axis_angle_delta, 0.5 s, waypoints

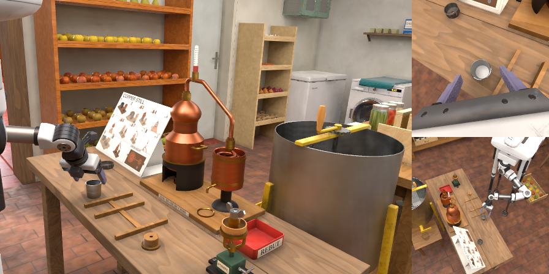R 689 59 75, 58 9 -81, 16 -99 1, 84. Base. Camera -240 -615 567, 92 28 -28, 31 -95 6

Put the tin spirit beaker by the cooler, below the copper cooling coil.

position: 2.6 0.4 -5.0; rotation: 0.40 0.90 -0.16 0.1
base: 0.0 0.0 0.0
